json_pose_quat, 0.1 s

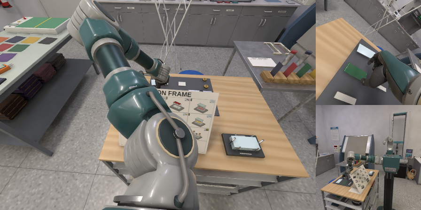R 90 -687 75, -1 -1 -100, -2 -100 1, 33, tips 15 13 125, 15 80 126, 6 43 74, -10 40 66, -21 39 59. Base. Head -86 50. Camera 57 -83 640, 5 -64 -77, -100 -7 0
{"arm": {"position": [0.090, -0.687, 0.075], "rotation": [0.007, 1.000, -0.008, -0.003], "gripper": 0.033, "thumb": [0.015, 0.013, 0.125], "index": [0.015, 0.080, 0.126], "middle": [0.006, 0.043, 0.074], "ring": [-0.010, 0.040, 0.066], "little": [-0.021, 0.039, 0.059]}, "base": [0.000, 0.000, 0.000], "head": [-1.498, 0.874]}

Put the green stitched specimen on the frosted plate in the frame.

{"arm": {"position": [0.093, -0.685, 0.064], "gripper": 0.034, "ring": [-0.010, 0.040, 0.065], "little": [-0.021, 0.039, 0.060]}, "head": [-1.496, 0.874]}
